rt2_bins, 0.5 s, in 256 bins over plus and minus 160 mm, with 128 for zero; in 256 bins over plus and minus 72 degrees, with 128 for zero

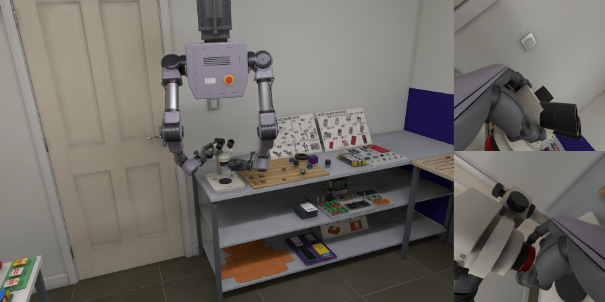R 180 -13 911, -28 96 0, 95 28 -13, 28, tips 15 17 124, 23 76 126, 5 43 66, -11 40 58, -27 38 54. L 170 22 1019, 26 -96 11, -94 -28 -18, 75, tips 15 -5 125, 25 -98 126, 5 -91 126, -12 -43 56, -28 -40 51. Base. Camera -1672 -3 1639, 94 -1 -33, -3 -100 -5

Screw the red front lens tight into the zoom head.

0 130 130 127 128 128 186 220 128 131 128 128 126 127 128 129 126 128 129 128 128 130 126 128 128 128 128 128 128 97 128 128 128 128 128 128 128 129 128 128 128 128 128 128 128 128 128 128
